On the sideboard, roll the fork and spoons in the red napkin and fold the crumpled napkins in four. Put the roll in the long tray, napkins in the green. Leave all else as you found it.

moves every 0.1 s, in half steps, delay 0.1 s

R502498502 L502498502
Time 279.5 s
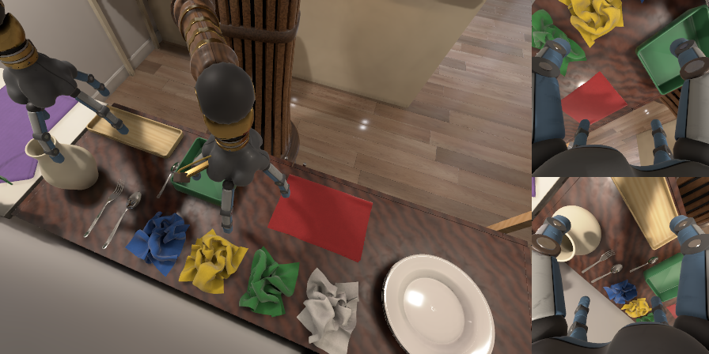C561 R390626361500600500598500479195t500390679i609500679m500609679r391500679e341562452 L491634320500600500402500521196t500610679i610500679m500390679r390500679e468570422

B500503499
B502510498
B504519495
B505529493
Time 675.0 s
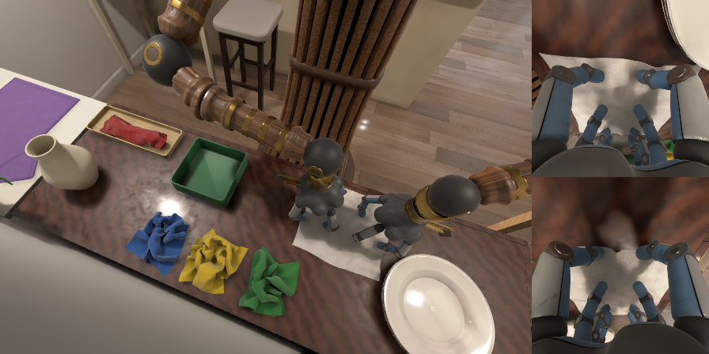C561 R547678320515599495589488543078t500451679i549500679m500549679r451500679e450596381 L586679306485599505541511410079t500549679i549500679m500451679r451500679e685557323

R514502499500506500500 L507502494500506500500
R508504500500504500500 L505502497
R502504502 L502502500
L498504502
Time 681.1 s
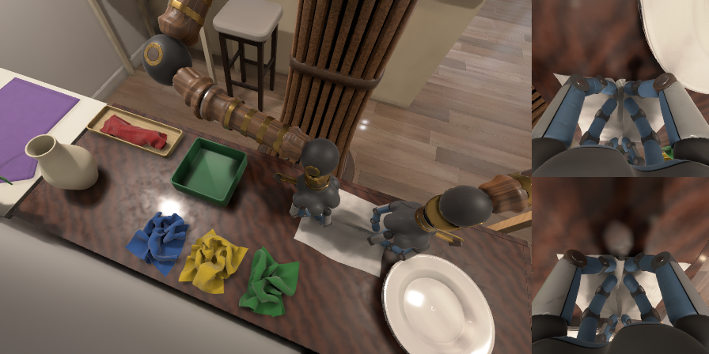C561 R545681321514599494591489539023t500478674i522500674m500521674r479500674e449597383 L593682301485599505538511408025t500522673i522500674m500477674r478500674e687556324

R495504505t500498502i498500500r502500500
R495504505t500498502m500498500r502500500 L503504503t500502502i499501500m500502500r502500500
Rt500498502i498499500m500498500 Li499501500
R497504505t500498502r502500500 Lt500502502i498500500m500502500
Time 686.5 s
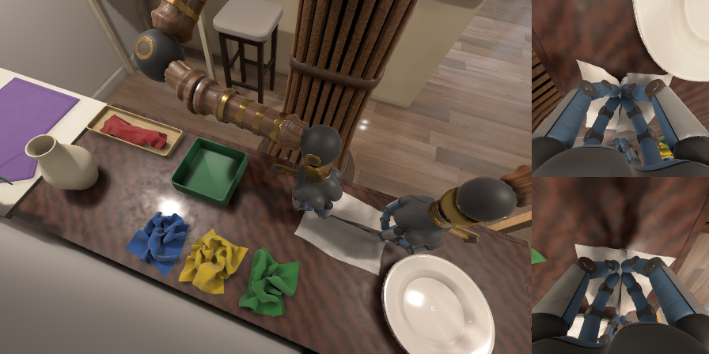C561 R544671322515599495591489539009t500485679i515500678m500514679r485500678e446594383 L594671301485599506538511408009t500514677i513499676m500486676r487500676e690549325

Rt500505500i495500500m500495500r505500500
Rt500506500i495500500m500494500r505500500
Rt500506499i494500499m500494499r506500499
R498498500498500500500t500504498i496500498m500495498r504500498
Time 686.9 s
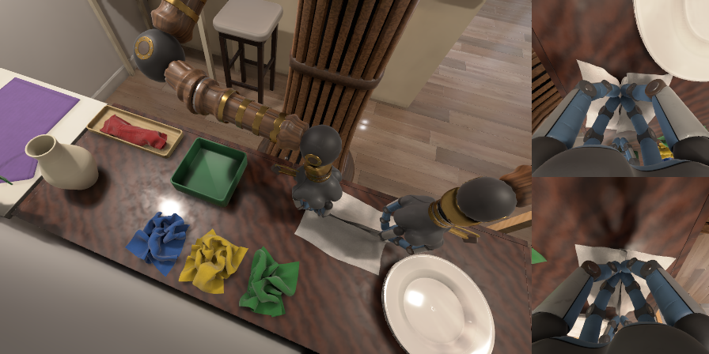C561 R544671322515599495591489539003t500489680i513500680m500511681r487500680e446594383 L594671301485599506538511408009t500514677i513499676m500486676r487500676e690549325

R497498497496500501500t500507496i491500495m500491495r509500495 L498500500
R494498491494500501500m500491495 L498502498
R492498483490500502500i491500496r509500496 L496504499
R489498478486500503500t500505497i492500496m500493496r507500496 L495508497
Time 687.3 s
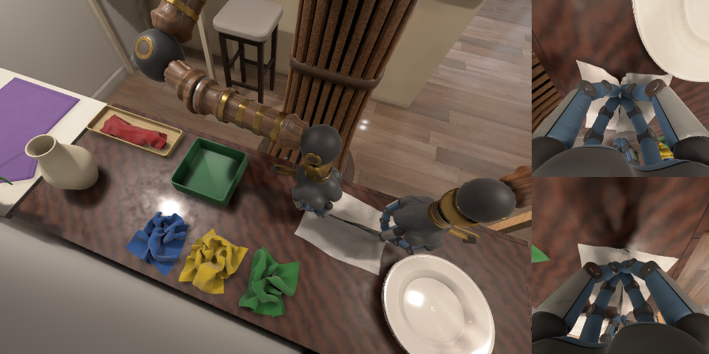C561 R543671321514599492591490540001t500490680i512500680m500510681r488500680e446594383 L594672301485599506538511408009t500514677i513499676m500486676r487500676e690549325

R488498474482500504500t500504498i494500497m500495497r506500497 L495512495
R487498470480498504500t500497498i501500498m499503498r498500498 L494512493
R485500469481498506500t500496499i502500499r498500499 L494514491
R487500468480500504500t500496499i502500499m499503499r498500499 L494514491
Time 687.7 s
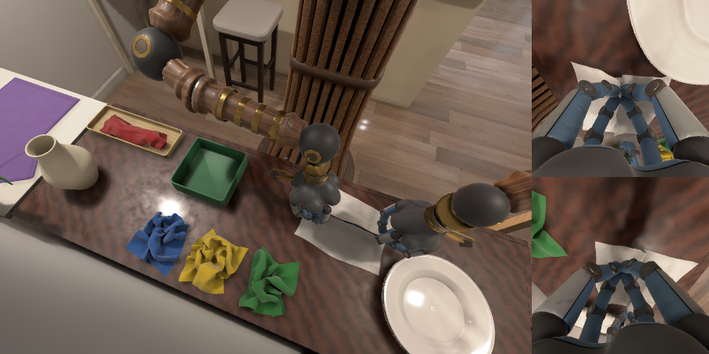C561 R541671314511597480591498541003t500489680i513500680m500511680r488500680e445593383 L593674299485599506538511408009t500514677i513499676m500486676r487500676e688551324

R487498470480500504500t500496500i502500500m500503500r498500500 L494514493
R488498474482500504500t500495500i505500500m500506500r495500500 L495510495
R489498478484500504500i505500500r495500500 L495508497
R492498483488500503500t500497500 L496504499
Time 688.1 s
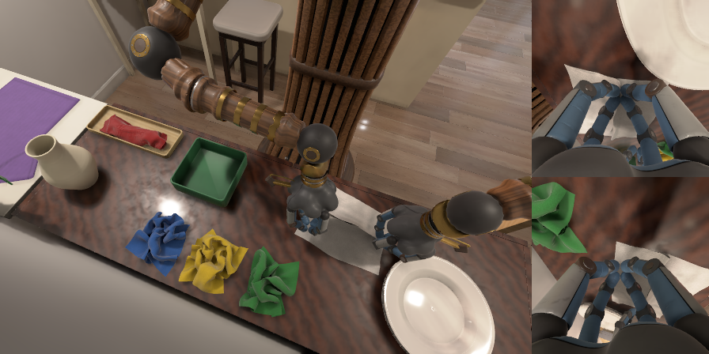C561 R538671306508594467591507541012t500483679i515500679m500515679r485500679e444593383 L592678297485599506538511408009t500514677i513499676m500486676r487500676e686554323

R496498491492500502500 L498502500
R497498497
hold
L498498502
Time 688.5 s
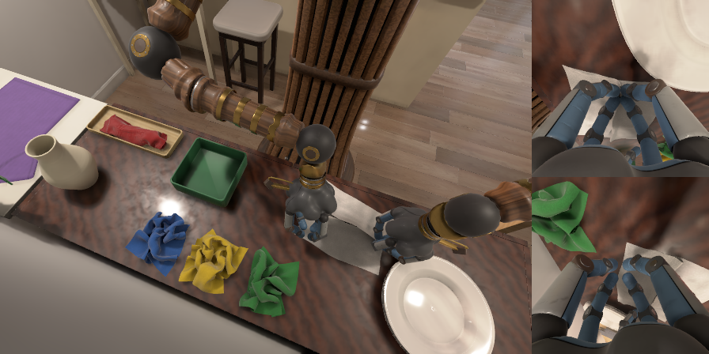C561 R536671303506592462591511540019t500481679i519500679m500519679r481500679e444593384 L591679297485599506538511408009t500514677i513499676m500486676r487500676e686554323

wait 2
Lt500501500i500501500m500499500r499500500
Lt500506501i506501501m500494501r494500501
Lt500511502i512501503m500489503r488500503
Lt500511502i512500503m500488503r487500503
Lr491500502
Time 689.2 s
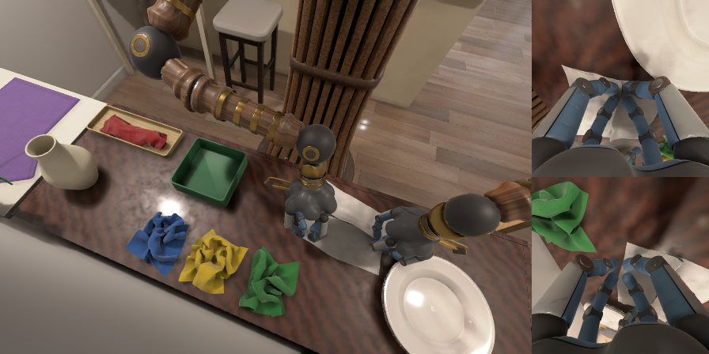C561 R536671303506592462591511540019t500480679i519500679m500519679r481500679e444593384 L591679297485599506538511408024t500522678i521500678m500479678r480500678e686554323

Li504500501
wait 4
L498496502
L498492502
L500488502
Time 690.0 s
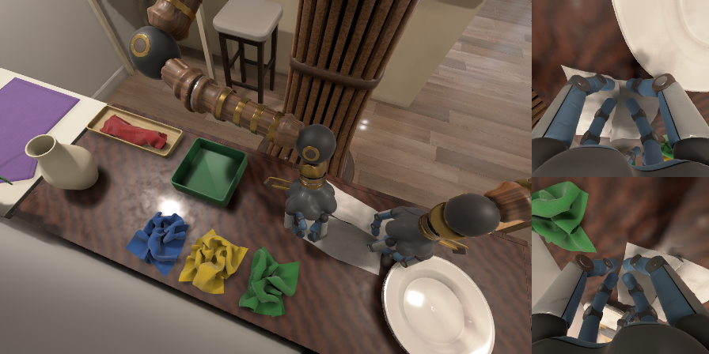C561 R536671303506592462591511540019t500480679i519500679m500519679r481500679e444593384 L591679297485599506538511408035t500527679i527500679m500473679r473500679e686554323

L500484502
L498484502
hold
hold
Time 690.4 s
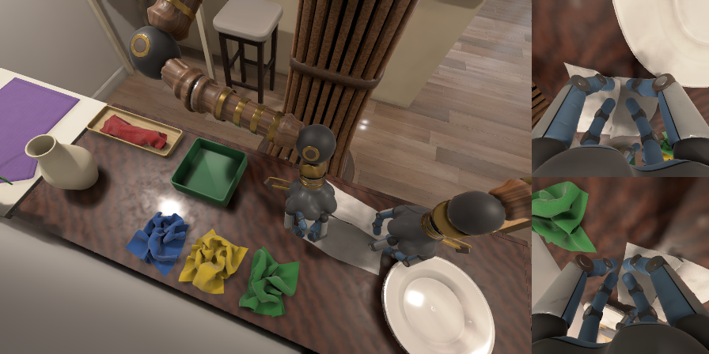C561 R536671303506592462591511540019t500480679i519500679m500519679r481500679e444593384 L591676297485599506538511408035t500527679i527500679m500473679r473500679e686553323

R498500502
R498502500 L502498508498500500500
R498506500502500500500 L507498515497500503500
R496514499504500499500 L516498525491500506500
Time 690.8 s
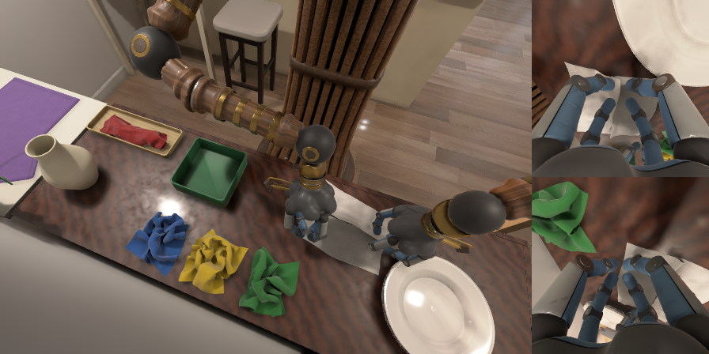C561 R536671302506592462591511540019t500480679i519500679m500519679r481500679e444593384 L592676297485599505538511408035t500527679i527500679m500473679r473500679e687553323

R493520497505500497500 L525498537487500507500
R495522497 L531498546486500509500
R495522497502500500500 L532500550484500510500
R498520500502500500500 L526504543486500509500
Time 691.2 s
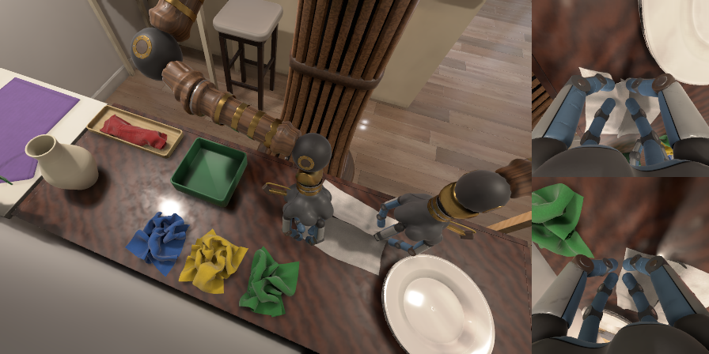C561 R536675301508593465591508541019t500480679i519500679m500519679r481500679e445594384 L597676304480598497537505407035t500527679i527500679m500473679r473500679e697554333

R498516502 L518510535489500507500
R497510503 L508516519
R496506501 L501516506
R498504500 L500510502500500500500
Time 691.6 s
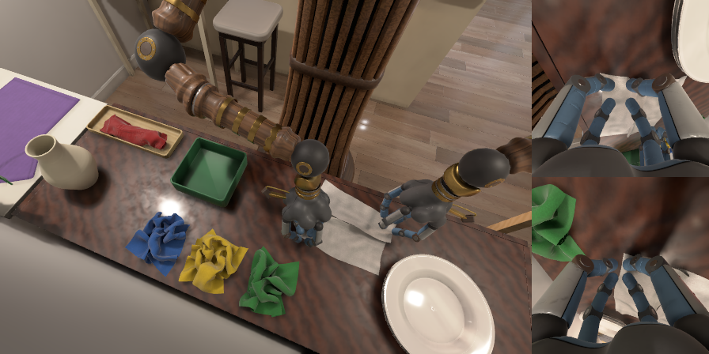C561 R535679302508594466591508541019t500480679i519500679m500519679r481500679e446595385 L601678310474596489537499407035t500527679i527500679m500473679r473500679e705558344

L498506502
R501502504i502500501
L498502502
R498500500i503501501 L499502504i503500501
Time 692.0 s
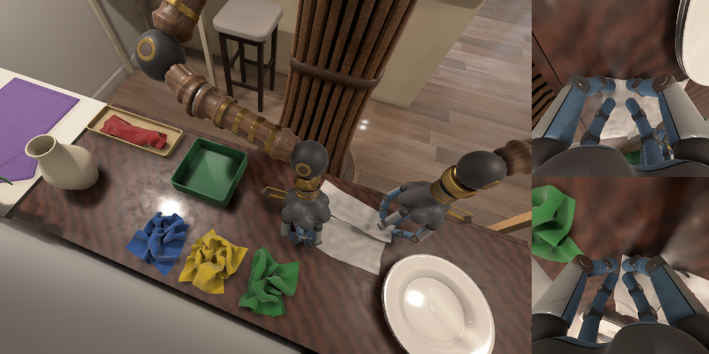C561 R535680301508594466591507541019t500480679i517499678m500519679r481500679e446595385 L601680310474596489537499407035t500527679i525500678m500473679r473500679e705559345

R498500498i504501502 L498500509
R495500495 L498500517i504499502
R494500493i505501502 L498500525i505499502
R493500489 L496500530
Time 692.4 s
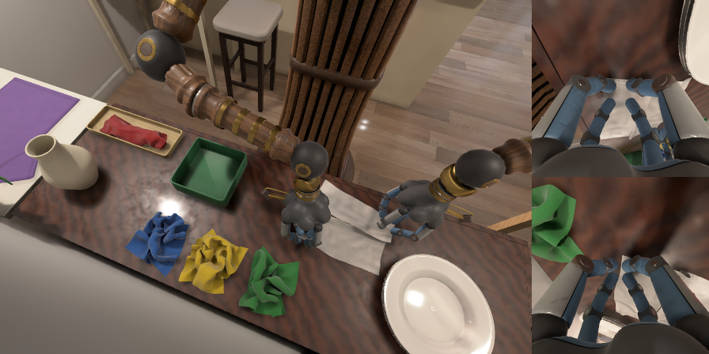C561 R535680301508594466591507541019t500480679i517500678m500519679r481500679e446595384 L601680312474596489537499407035t500527679i524501677m500473679r473500679e705560345

R491500486i506500503 L497500531i506499503
R490500484 L497500533i506498503
R490500482i506499503e503488487 L497500533i507498503
R490502482i506498503 L500502535
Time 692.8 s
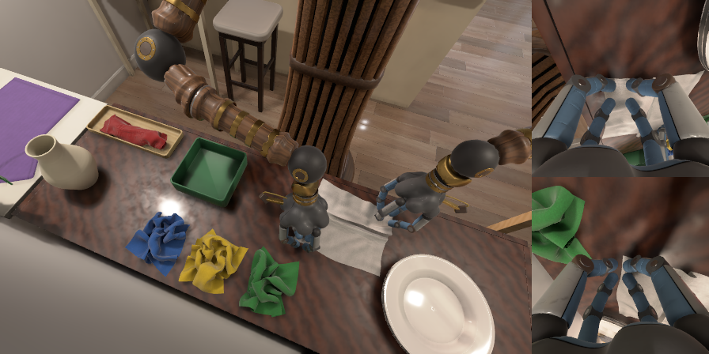C561 R534680298508594466591507541019t500480679i518501678m500519679r481500679e446594383 L601680318474596489537499407035t500527679i525501678m500473679r473500679e707562349

R491502486 L499502533i507498503
R491502490i506498503 L499502531
R494502491 L496502528
R496502493i507498503 L496502519i508498504
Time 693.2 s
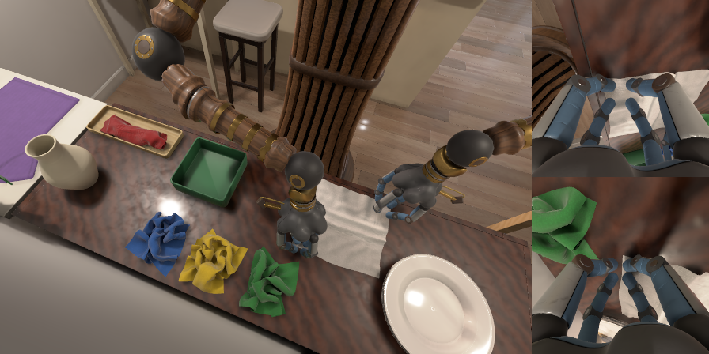C561 R532680294508594466591507541019t500480679i518501678m500519679r481500679e446593381 L601680325474596489537499407035t500527679i525500678m500473679r473500679e708563352

R497502497 L499502513
Ri507498504 Li509498504
hold
hold
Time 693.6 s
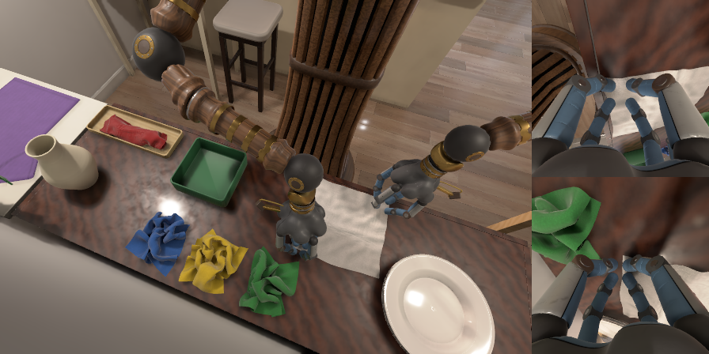C561 R532680293508594466591507541019t500480679i518500678m500519679r481500679e446592381 L600680327474596489537499407035t500527679i525500678m500473679r473500679e709564354

R498500500i508498504 L501500504i510498504
R498498500
R498492500 L500496502
R498486502t500499500i509498503m500502500r498500500 L500492502
R502478508502500500500i507499502 L500484502
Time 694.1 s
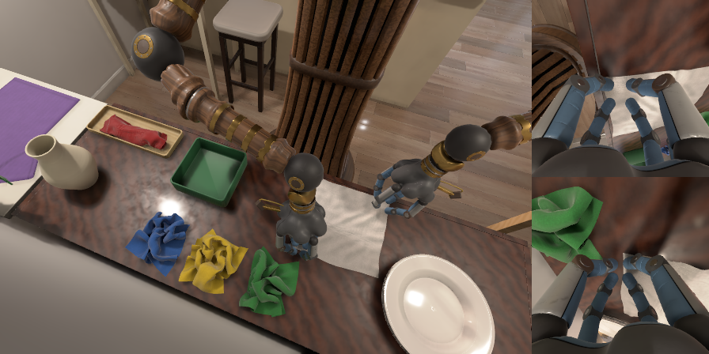C561 R531679293508594466591507541019t500480679i523499681m500519679r481500679e446592381 L600679327474596489537499407035t500527679i529499680m500473679r473500679e709564353

R505474515504500499500t500498500i501501499m500503500r498500500 L498478502t500501500i507500502m500499500r499500500
R512482526508498500500t500497500i498502497m500503500r497500500 L492480494502498498500i499501499
R518494533510498500500i496502497 L488486482505498497500t500502500i496501497m500498500r497500500
R520500532510500500500t500495500i501501498m500505500r495500500 L482492473507498494500t500503500m500497500r497500500
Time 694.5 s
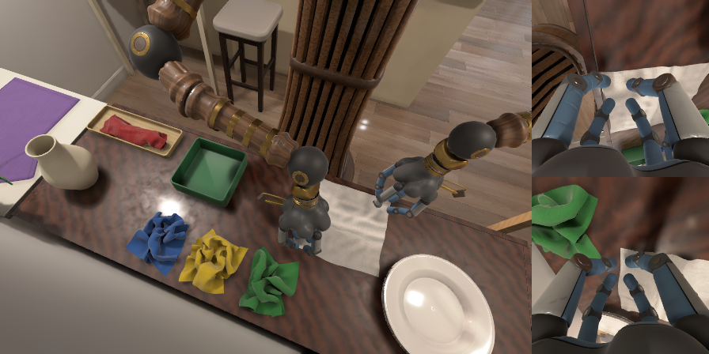C561 R534675297508595470591505542025t500478679i525500680m500522679r478500679e446590380 L599675326475596490538500408036t500528679i534499681m500472679r472500679e709561352

R518500533510500500500t500497500i501500500m500503500r497500500 L478498468506498492500e466500450
R518498535512498499500t500495500i505500500m500506500r494500500 L478500468506500492500t500503500i501501499m500496500r497500500
R519498537512498499500t500498500i503500500m500503500r497500500 L479500470505498493500
R521498536512500497500t500495500i506500500m500506500r494500500 L479498470505498495500t500504500i504500500m500496500r496500500
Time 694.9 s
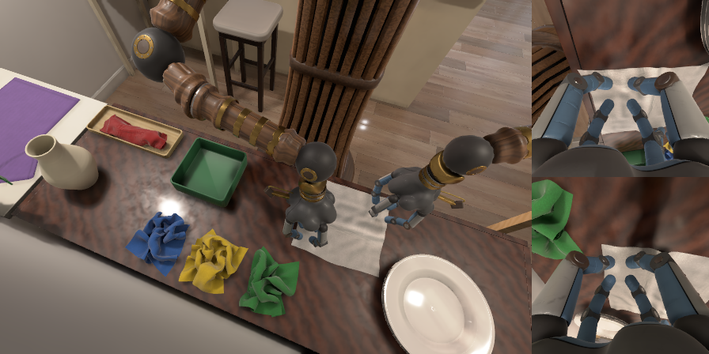C561 R538675304509597478591501542035t500473679i527500679m500527679r473500679e447591379 L595675319481598495539503408043t500531679i531500679m500469679r469500679e702560341

R518500535512500497500t500498500i503500500m500503500r497500500 L479498470507498494500t500502500i502500500m500498500
R518500533510500500500t500494500i506500500m500506500r494500500 L480498468506498492500t500504500i504500500m500496500r495500500
R518500535510500500500t500497500i503500500m500502500r497500500 L479500470506500492500t500502500m500498500r497500500
R518500535512498499500t500494500i506500500m500506500r494500500e512498489 L479500470506500492500t500505500i505500500m500495500r495500500
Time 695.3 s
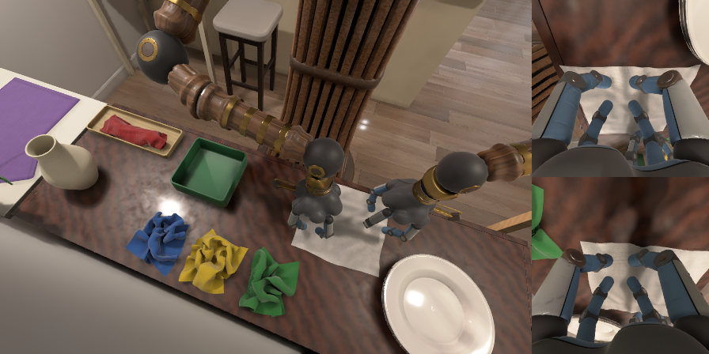C561 R542675312509599486591497542045t500468679i532500679m500532679r468500679e449592379 L591675312486599500541506409051t500535679i535500679m500465679r465500679e694559332

R520500534512498499500t500498500i503500500m500503500r497500500 L481500471505498495500r497500500
R517502531510500500500t500495500i506500500m500506500r494500500 L485506481503498495500
R514506527508500498500t500496500i504500500r496500500 L492512492
R508510517506500499500 L497512497
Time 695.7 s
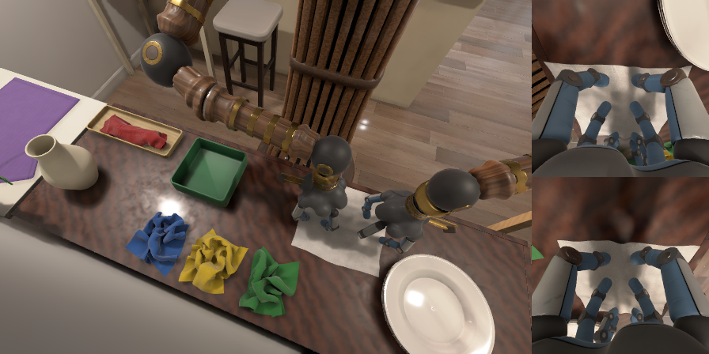C561 R547676319510599494590493542055t500463679i537500679m500537679r463500679e451593378 L587676306490599504542508409059t500539679i539500679m500461679r461500679e686559325

R502514508 L500510502
R498512502 L499508504
R498508502 L498504502
hold
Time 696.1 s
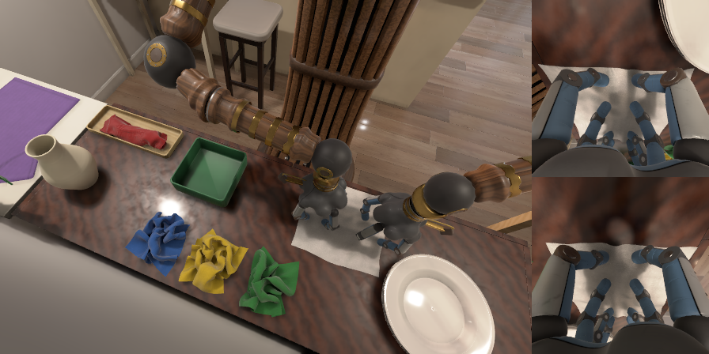C561 R547679320510599497590492542059t500461679i539500679m500539679r461500679e453594378 L587679306490599504542508409059t500539679i539500679m500461679r461500679e685561324

hold
hold
R499500504 L501502506
R499504506 L504504507
R499506506 L501504506
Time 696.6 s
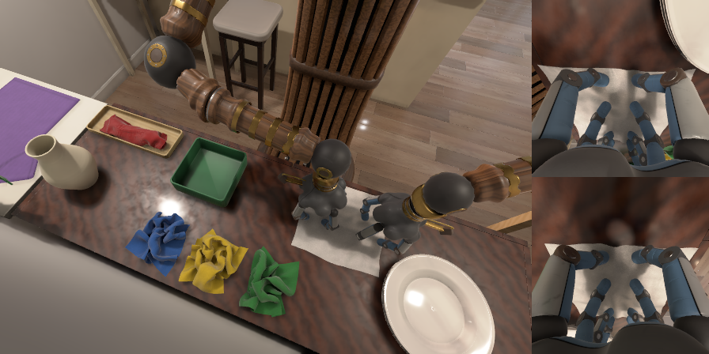C561 R547679321510599496590492542059t500461679i539500679m500539679r461500679e453594378 L588679306490599503542507409059t500539679i539500679m500461679r461500679e685561325

R499504504 L499504504
R499504504 L498504502
hold
hold
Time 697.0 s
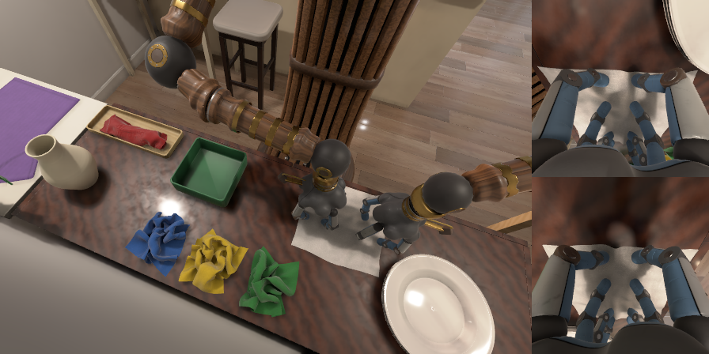C561 R547680321510599496590492542058t500461678i539500678m500539679r461500679e453595379 L588680306490599503542507409059t500539679i539500679m500461679r461500679e685562325

R498504502t500504500i496500500m500495500r505500500 L500504502t500496500i496500500m500506500r505500500
R497506503
R497506505r505500500 L503506503t500496501m500506500r505500500
R497506505t500503501i497500501m500495500r505500500 L502506502t500496501i496500501m500506500r506500500
R495506505t500503501i497500501m500495500r505500500 L504506501t500496501m500506500r505500500
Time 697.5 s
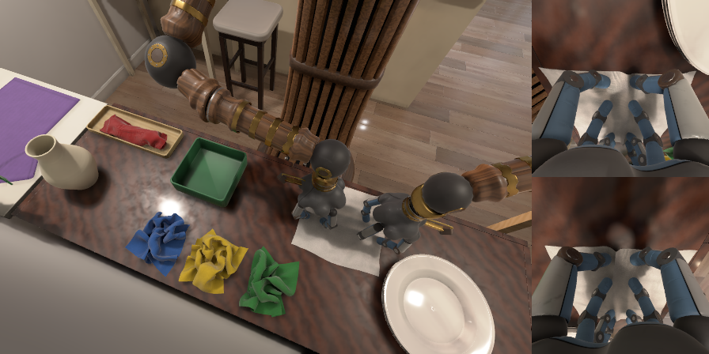C561 R547680321510599496590493542049t500466678i535500678m500535679r465500679e453595379 L588680306490599503542507409049t500535678i535499678m500466679r466500679e685562325

R495508505t500503501i497499501m500495500r505500500 Lt500495500i496501500m500506499r506500499
Rt500503501i496499501m500495500r505500500 L503508503t500495500i495501500m500506499r506500499
Rt500503501i497499501m500495500r505500500 Lt500496500m500506500r505500500
R499506504t500503501i497499501m500495500r505500500 Lt500496500i496501500r504500500
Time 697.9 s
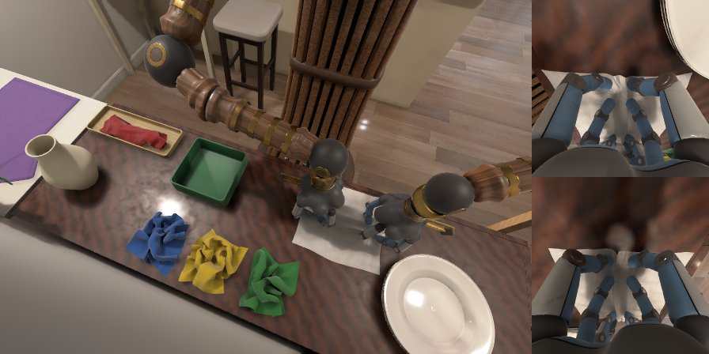C561 R546680321510599496590493542038t500472678i529501678m500529679r471500679e452595379 L589680306490599503542506409035t500528678i530499678m500473679r472500679e686561325

Rt500503501i496499501m500495500r505500500 Lt500497501i497501501m500505500r504500500
Rt500503501i496499501m500495500r505500500 Lt500497501i497501501m500506500r505500500
Rt500503501i496499501m500495500r505500500 Lt500497501i497501501m500506500r505500500
R498506502t500503501i496499501m500495500r506500500 L499506504t500496501i496501501m500506500r505500500
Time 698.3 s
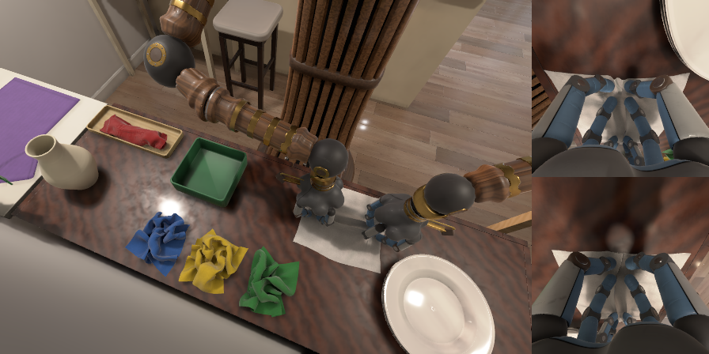C561 R546680321510599496590493542027t500477678i523501678m500524679r477500679e452595379 L590681306490600503542506409024t500522678i525499678m500479679r477500679e686561325

Rt500504501i496499501m500494500r506500500 Lt500496501i496501501m500506500r505500500
R499506504t500504501i496499501m500494500r506500500 L498506502t500496501i496501501m500506500r505500500
Rt500504500i495499500m500494499r506500499 L498506502t500495500i495501500m500506499r506500499
Rt500504500i495499500m500494499r506500499 Lt500495500i495501500m500507499r506500499
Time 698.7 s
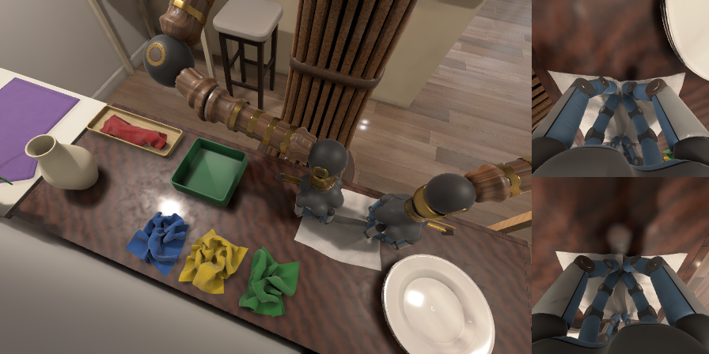C561 R546680321510599496590493542016t500483678i518501679m500518679r482500679e452595380 L590680306490599503542507409014t500518679i521499679m500485680r481500679e686561325

Rt500504500i495499500m500494499r506500499 L499506504t500495500i495501500m500507499r506500499
R499506504t500502500i495499500m500495500r505500500 Lt500496500i496501500m500507500r506500499
Rt500499500i500499500m500494500r506500500 L499506504t500495500i495501500m500508501r506500500
Rm500493499r508500500 Lt500500499i494501500m500508499r507500499
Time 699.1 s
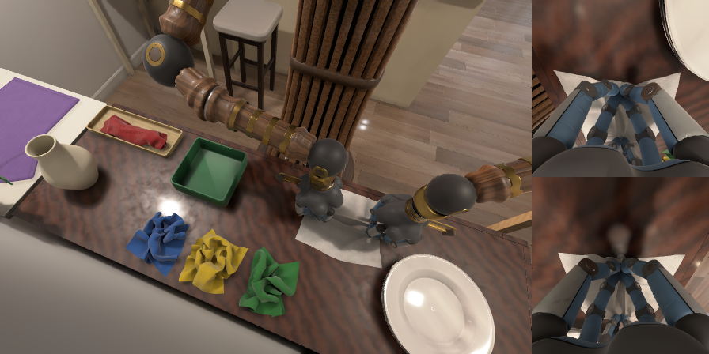C561 R545680322510599496590492542007t500487679i513501679m500513680r487500680e451595380 L590680305490599503542507409002t500512679i515499679m500491681r486500680e686561325

R498508502m500490500r510501500 L500508502t500500499r509500500
Rt500503499i495499498m499493496r507501496 Li492501499m500502499r510500500
Rt500506498i491500496m498490493r509501493 Li491500500r511499498
Rt500507497i491501496r509502492 Li490500500m499504498
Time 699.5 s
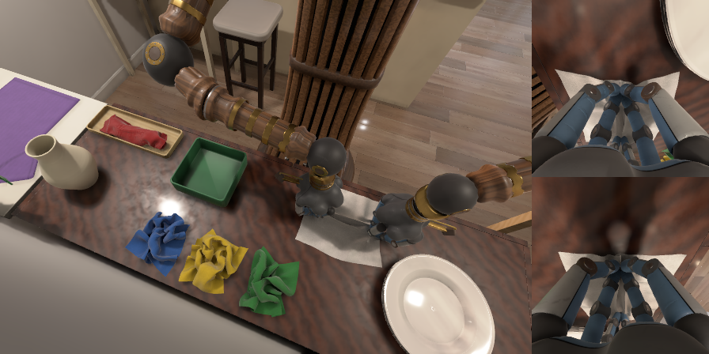C561 R546680322511599496590492542007t500485679i515500680m502511683r491498683e451595380 L590680306490599503542507409000t500513679i513500681m501493682r488501683e686561326

Ri493501497m497490494 Lt500498499i490500498m500508497
Lt500494497i491500493m501514493r514499493
Li491501492m502517492r514499493
Lt500493497m502516493
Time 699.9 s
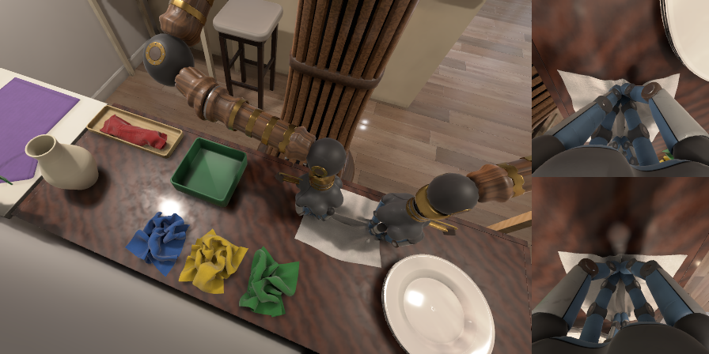C561 R546680322511599496590492542005t500487679i511500678m502511681r490498681e451595380 L590680306490599504542507409006t500514680i507500683m498488684r490501684e686561325

hold
Li491499494
hold
hold
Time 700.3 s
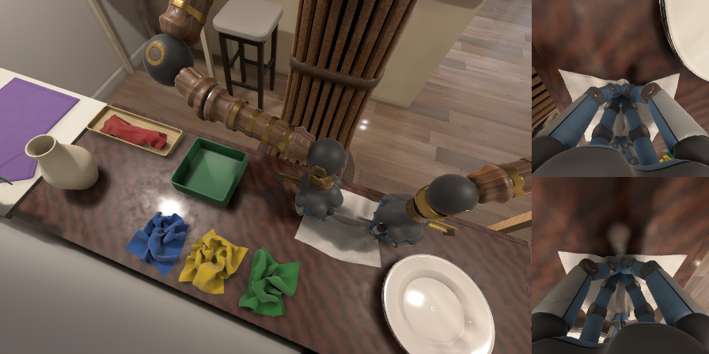C561 R546680322511599496590492542004t500488678i511500679m502511681r490498681e451595380 L590680306490599504542508409004t500513680i509501680m500490684r492501683e686561326

R497506503t500505498i492500496m498488494r512502494 L498510502t500492496i488499494m500517492r515499493
Rt500507496i488500493m498484491r516502491 L498508502t500490494i485499491m500521489r519499490
R498502502t500507496 L498506502i484499491
R498500502t500507496m498483490r517502490 L498502502t500489494m500521489
R498494502 L500498500r519498490
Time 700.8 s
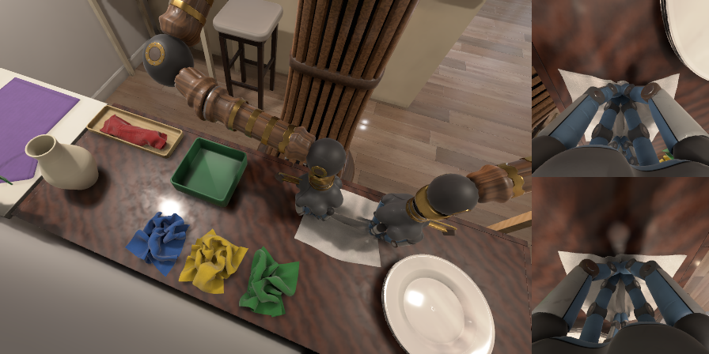C561 R546680322511599496590492542003t500489678i510499678m502511681r490498681e451595380 L590680306490599504542508409003t500513680i508501680m500490684r492502683e686561326

R498490502 L500492500
R498486502 L498486502
R499484504 L499484504
R499484504 L499484504
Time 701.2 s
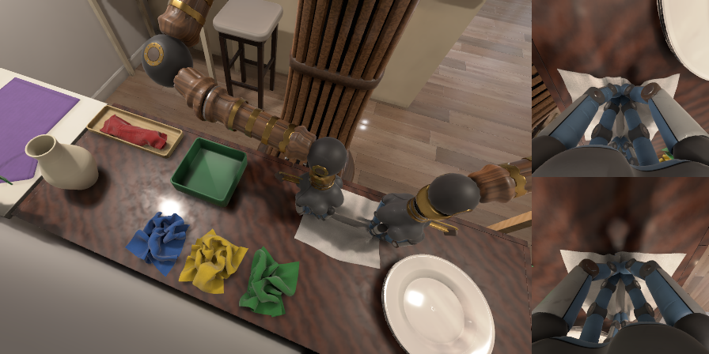C561 R545679322510599496590492542003t500489678i510499678m502511681r489498681e451595380 L590679305490599504542508409004t500513680i508501680m500489684r492501683e687560326

R498484502 L500484502
R498486500 L500484502
R498486500 L498486502
R498488502 L498488502m500518487r516499488
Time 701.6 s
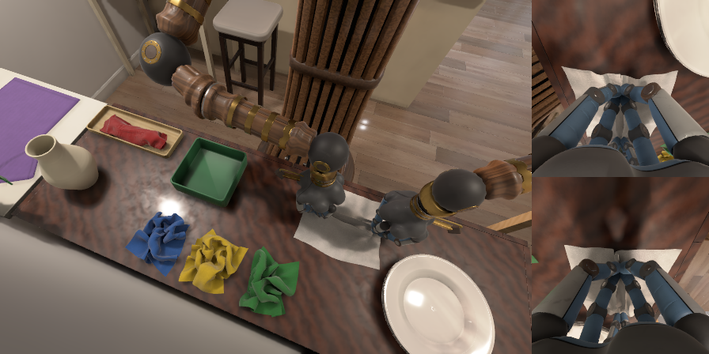C561 R545675322510599496590492542003t500489678i510499678m502511681r489498681e450593379 L590675306490599503542507409004t500513680i508501680m500489684r492501683e688558326

R500492502 L498490502
R500496502 Lt500496497i493500496m501510492r507499493
Lm501510493r507499494
hold
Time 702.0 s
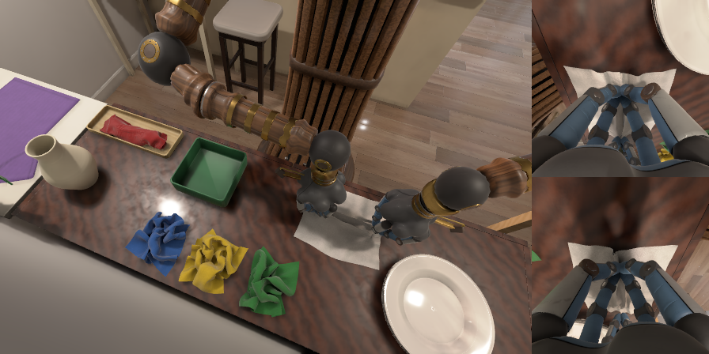C561 R545674322510599496590492542003t500489678i510499678m502511681r489498681e450593379 L590673306490599503542507409004t500512679i508500680m499488683r491500682e688557325

Li494500496
Lm500510494
R499498504
L498498502500500502500t500497498r507500496
Lt500498499i497500498m500507496r504500497
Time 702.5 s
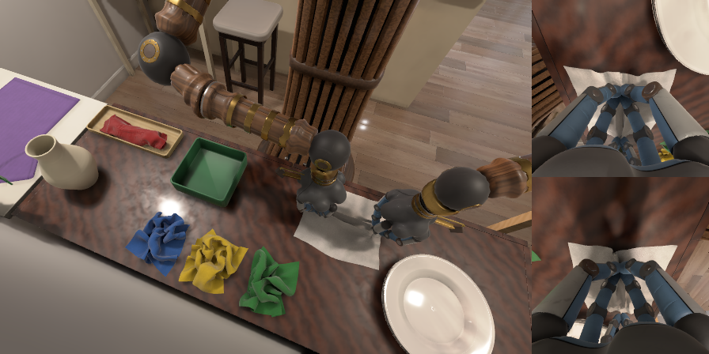C561 R545674322510599496590492542003t500489678i510499678m502511681r489498681e450593379 L590673306490599503542507409006t500513679i509500680m499487682r490500680e688557325

L498500502500500502500t500501500i502499499m500502497r499500498
L499500504501500504500t500504500i507499500m500497498r494500499
L499500504501500506500t500502500i506499500m500498498r496500499
L497500503501500506500t500505500i508500500m500495499r493500500
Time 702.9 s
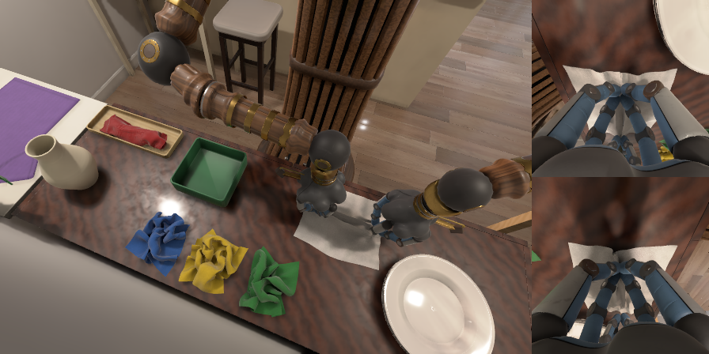C561 R545674322510599496590492542003t500489678i510499678m502511681r489498681e450593379 L590674306488599504542509410009t500514679i511499679m499486680r488500679e689557327

L497500503503500503500t500503500i505500500m500496499r495500500
L499500504503500503500t500505500i506500500m500494500r494500500
L498500502501500504500t500503500m501497500
L498498502501500504500t500504500i505501500m501495500r495500500
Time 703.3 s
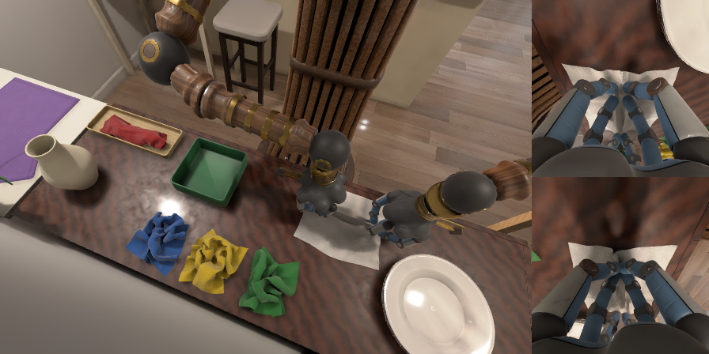C561 R545674322510599496590492542003t500489678i510499678m502511681r489498681e450593379 L589674306484598506541512410020t500520679i519499679m499480679r481500679e690558328

L499498504501500506500t500503500
L499500504501500506500t500505500i505501500m500495500r495500500
L498500502501500504500t500503500i503500500m500497500r497500500
L498500502501500504500t500504500i504500500m500496500r495500500
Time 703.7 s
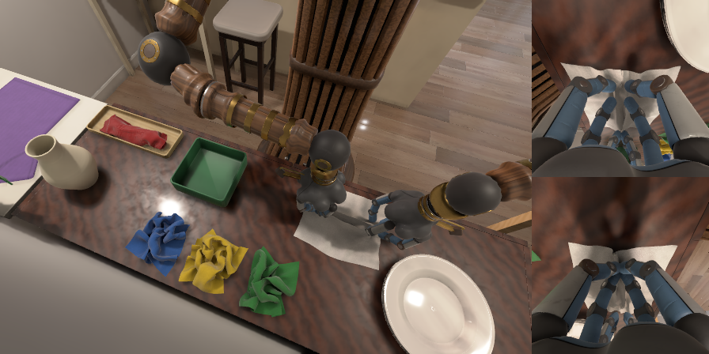C561 R545673322510599496590492542003t500489678i510499678m502511681r489498681e450593379 L589674306480598507541515410029t500525679i524500679m500476679r476500678e692559330

L497500503501500504500m500497500
L499500504501500506500t500505500i505500500m500495500r495500500
L499498504501500506500t500503500i503500500
L498500502501500504500t500505500i505500500m500495500r495500500
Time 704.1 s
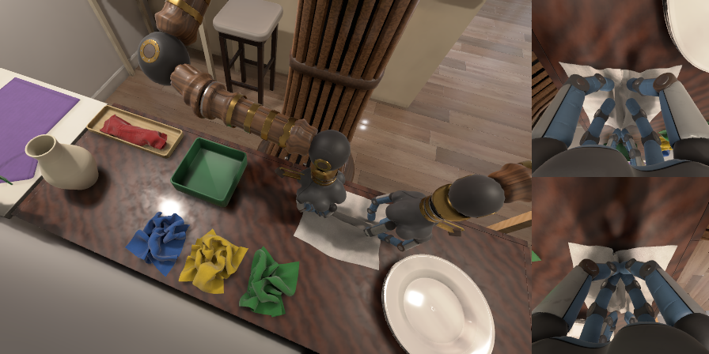C561 R545674322510599496590492542003t500489678i510499678m502511681r489498681e450593379 L589674307476597508540518410038t500529679i528500679m500472678r471500678e693560332

L498502502501500504500i504500500
L497510505
L497518505
L498518502
